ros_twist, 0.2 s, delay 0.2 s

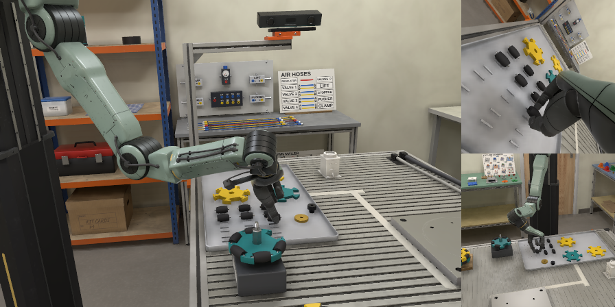R 650 -35 42, 30 7 -95, -24 97 -1, 6, tips 20 37 148, 21 72 150, 8 53 83, -14 48 74. Base. Camera 687 -980 517, -15 94 -30, 99 14 -4

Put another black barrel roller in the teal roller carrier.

twist: {linear: {x: 0.012, y: -0.181, z: 0.149}, angular: {x: -0.64, y: 0.23, z: -1.07}}
gripper: {position: 0.000}
thumb: {thumb_x: 0.000, thumb_y: 0.000, thumb_z: 0.000}
index: {index_x: 0.000, index_y: 0.000, index_z: 0.000}
middle: {middle_x: 0.000, middle_y: 0.000, middle_z: -0.016}
ring: {ring_x: 0.000, ring_y: 0.003, ring_z: -0.007}
cmd_vel: {linear: {x: 0.000, y: 0.000}, angular: {z: 0.00}}
